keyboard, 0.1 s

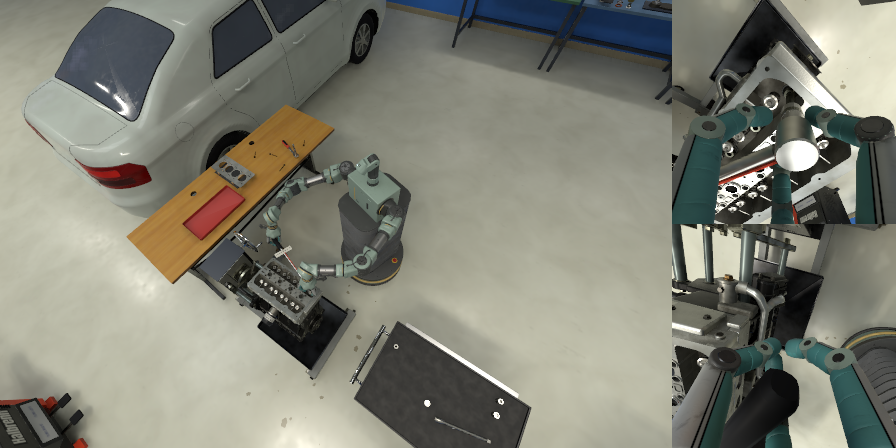R -531 1593 788, -14 96 -25, 77 27 58, 8, tips 0 -12 147, 9 5 146, -12 -5 145. L -285 1551 462, -9 99 -14, 62 -5 -78, 37, tips 0 31 146, 22 -8 144, -19 -15 145. Base. Camera 2515, -7 87 49, 100 9 0

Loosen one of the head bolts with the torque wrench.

R> z6 middle 0 1 0 L> r1 s1 z8 thumb 0 -1 0 index -1 1 0
